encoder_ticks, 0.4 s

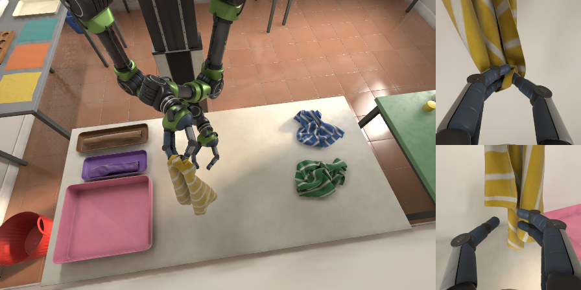R joints -53 -6 95 96 29 -2, 522 58 275, 96 -28 -7, -28 -96 0, 29, tips 0 -24 145, 12 23 147, -12 23 146. L joints -43 15 120 -84 -82 -72, 597 13 536, 96 1 -27, 9 93 35, 0, tips 0 5 146, 12 -5 148, -12 -8 147. Torso joints 765. Base. Camera 822 88 1057, -44 5 -90, 14 99 -1
1446,1984,3134,3139,2382,2021,29,0,-24,145,12,23,147,-12,23,146,1557,2220,3416,1093,1111,1232,0,0,5,146,12,-5,148,-12,-8,147,765,0,0,2048

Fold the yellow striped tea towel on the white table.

1545,1921,3180,2955,2173,2200,25,0,-21,145,12,21,146,-12,21,146,1557,2220,3416,1093,1111,1232,0,0,-11,137,12,11,140,-12,5,141,765,0,0,2048
